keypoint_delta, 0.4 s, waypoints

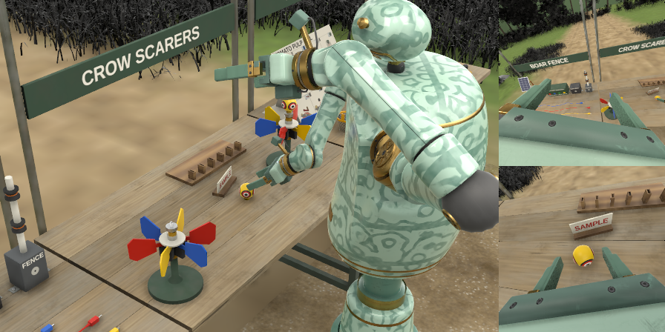R 21 1144 1854, -75 59 30, 37 1 93, 74. L -13 485 1130, -82 32 47, 57 42 71, 110. Base. Camera 1221, 0 51 86, 100 0 0

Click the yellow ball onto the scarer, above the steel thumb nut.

R470542510500501502501500501 L500500500 B500500500
